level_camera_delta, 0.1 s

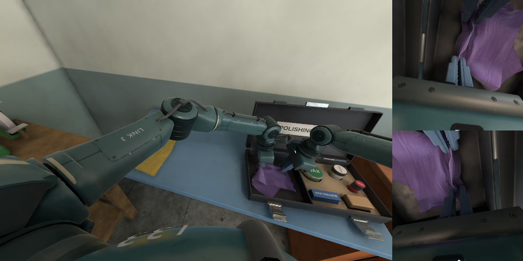R 359 498 335, -18 98 10, 18 -7 98, 9. L 277 498 356, 22 97 3, -18 7 -98, 3. Base. Head 20 41. Camera 526, 0 66 75, 100 0 0

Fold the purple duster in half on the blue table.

R499476494500500500496 L498476494500500500497 B500500500 E499500
